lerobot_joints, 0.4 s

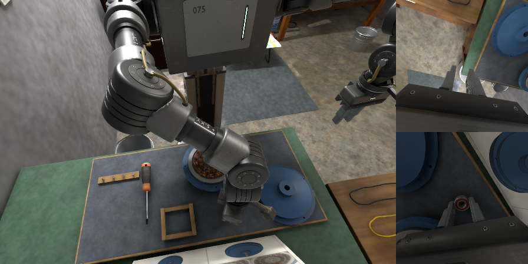R joints 97 1 -125 75 -57 15 -74, 575 -68 37, 0 0 -100, 87 -49 0, 33. L joints 121 47 -120 128 -72 13 -12, 427 314 193, 0 -1 -100, 1 -100 1, 28. Torso joints 773. Base. Camera 714 -180 672, -58 9 -81, 21 98 -4
{"right_j1.pos": 96.5, "right_j2.pos": 0.8, "right_j3.pos": -125.1, "right_j4.pos": 74.9, "right_j5.pos": -57.2, "right_j6.pos": 15.0, "right_j7.pos": -73.9, "right_grip.pos": 30, "left_j1.pos": 121.2, "left_j2.pos": 46.9, "left_j3.pos": -119.8, "left_j4.pos": 127.8, "left_j5.pos": -72.2, "left_j6.pos": 12.7, "left_j7.pos": -11.9, "left_grip.pos": 26, "t1.pos": 772.6, "forward.pos": 0.0, "left.pos": 0.0, "turn_left.pos": 0.0}

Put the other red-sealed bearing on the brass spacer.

{"right_j1.pos": 105.8, "right_j2.pos": 6.4, "right_j3.pos": -119.1, "right_j4.pos": 94.7, "right_j5.pos": -61.9, "right_j6.pos": 13.4, "right_j7.pos": -62.9, "right_grip.pos": 0, "left_j1.pos": 121.0, "left_j2.pos": 46.9, "left_j3.pos": -119.9, "left_j4.pos": 127.8, "left_j5.pos": -72.1, "left_j6.pos": 12.5, "left_j7.pos": -11.9, "left_grip.pos": 26, "t1.pos": 774.0, "forward.pos": 0.1, "left.pos": 0.0, "turn_left.pos": 0.0}
